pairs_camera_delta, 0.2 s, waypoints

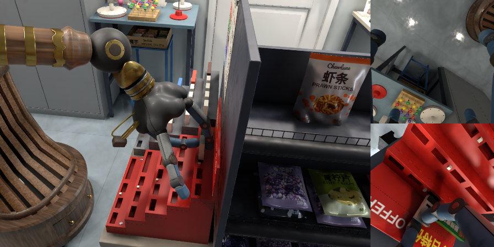R 21 56 671, 58 68 46, 10 -61 78, 195, tips 0 -142 158, -10 0 160, 0 140 160, -30 1 185. L -202 -710 1302, -4 78 62, -29 59 -75, 195, tips 0 110 179, 110 0 179, 0 -110 179, -110 0 179. Camera 665, 4 -78 -62

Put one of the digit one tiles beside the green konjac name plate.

R: position x=+0 y=+3 z=-1 rotation rx=+0.2 ry=+0.3 rz=+0.4 thumb thumb_x=+0 thumb_y=+0 thumb_z=+0 index index_x=-2 index_y=+0 index_z=-2 middle middle_x=+0 middle_y=+0 middle_z=+0 ring ring_x=+5 ring_y=+0 ring_z=-2 | L: position x=+0 y=+0 z=+0
